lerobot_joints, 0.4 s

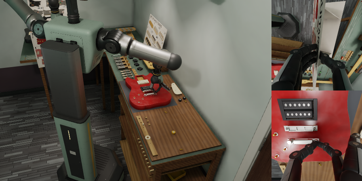R joints 15 78 -39 112 -72 -20 165, 351 -436 84, 0 -1 -100, 64 -77 1, 0, tips 0 -8 144, 23 95 135, 0 7 146, -23 100 131. L joints 157 63 -147 118 -84 21 -3, 433 414 402, 6 5 -100, 72 69 8, 0, tips 0 9 144, 23 -6 146, 0 -6 146, -23 -6 146. Torso joints 870. Base. Camera -1059 -747 1122, 77 26 -59, 33 -94 2
{"right_j1.pos": 14.7, "right_j2.pos": 77.7, "right_j3.pos": -38.7, "right_j4.pos": 112.5, "right_j5.pos": -72.5, "right_j6.pos": -20.3, "right_j7.pos": 165.3, "right_grip.pos": 0, "right_thumb_x.pos": 0.0, "right_thumb_y.pos": -7.8, "right_thumb_z.pos": 144.2, "right_index_x.pos": 23.0, "right_index_y.pos": 95.2, "right_index_z.pos": 135.5, "right_middle_x.pos": 0.0, "right_middle_y.pos": 7.2, "right_middle_z.pos": 146.4, "right_ring_x.pos": -23.0, "right_ring_y.pos": 100.4, "right_ring_z.pos": 131.3, "left_j1.pos": 157.3, "left_j2.pos": 62.6, "left_j3.pos": -146.7, "left_j4.pos": 118.3, "left_j5.pos": -83.9, "left_j6.pos": 21.4, "left_j7.pos": -3.0, "left_grip.pos": 0, "left_thumb_x.pos": 0.0, "left_thumb_y.pos": 9.1, "left_thumb_z.pos": 143.8, "left_index_x.pos": 23.0, "left_index_y.pos": -6.0, "left_index_z.pos": 145.7, "left_middle_x.pos": 0.0, "left_middle_y.pos": -6.1, "left_middle_z.pos": 145.7, "left_ring_x.pos": -23.0, "left_ring_y.pos": -6.0, "left_ring_z.pos": 145.6, "t1.pos": 870.0, "forward.pos": 0.0, "left.pos": 0.0, "turn_left.pos": 0.0}

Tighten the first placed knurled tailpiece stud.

{"right_j1.pos": 15.0, "right_j2.pos": 78.0, "right_j3.pos": -38.6, "right_j4.pos": 113.0, "right_j5.pos": -72.9, "right_j6.pos": -20.1, "right_j7.pos": 164.4, "right_grip.pos": 0, "right_thumb_x.pos": 0.0, "right_thumb_y.pos": -7.2, "right_thumb_z.pos": 144.2, "right_index_x.pos": 23.0, "right_index_y.pos": 100.1, "right_index_z.pos": 131.5, "right_middle_x.pos": 0.0, "right_middle_y.pos": 4.7, "right_middle_z.pos": 145.7, "right_ring_x.pos": -23.0, "right_ring_y.pos": 100.3, "right_ring_z.pos": 131.4, "left_j1.pos": 157.5, "left_j2.pos": 62.6, "left_j3.pos": -146.7, "left_j4.pos": 118.4, "left_j5.pos": -84.0, "left_j6.pos": 21.3, "left_j7.pos": -2.9, "left_grip.pos": 0, "left_thumb_x.pos": 0.0, "left_thumb_y.pos": -12.7, "left_thumb_z.pos": 130.9, "left_index_x.pos": 23.0, "left_index_y.pos": 8.5, "left_index_z.pos": 138.2, "left_middle_x.pos": 0.0, "left_middle_y.pos": 8.9, "left_middle_z.pos": 137.7, "left_ring_x.pos": -23.0, "left_ring_y.pos": 8.1, "left_ring_z.pos": 138.5, "t1.pos": 870.0, "forward.pos": -0.1, "left.pos": 0.1, "turn_left.pos": 0.0}
